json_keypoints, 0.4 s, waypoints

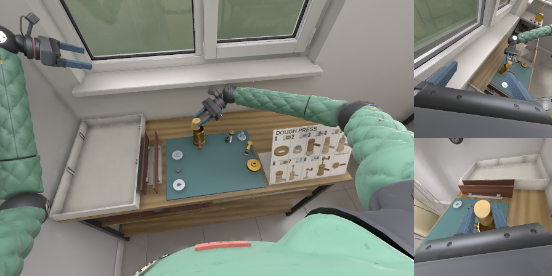R 729 -127 181, -27 88 -39, 95 30 0, 36. L 867 252 484, 28 -81 -51, -95 -31 -2, 110. Camera 138 -20 851, 58 -15 -80, -25 -97 0
{"right": {"points": [761.7, -232.6, 228.3, 702.2, -135.6, 181.1, 755.6, -119.0, 181.1]}, "left": {"points": [833.8, 349.3, 545.4, 805.3, 231.5, 482.6, 928.8, 271.9, 485.3]}}

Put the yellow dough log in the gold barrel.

{"right": {"points": [763.0, -235.2, 223.9, 703.0, -137.6, 179.1, 754.7, -120.9, 179.1]}, "left": {"points": [833.8, 349.7, 545.1, 805.3, 231.9, 482.5, 928.9, 272.2, 485.2]}}
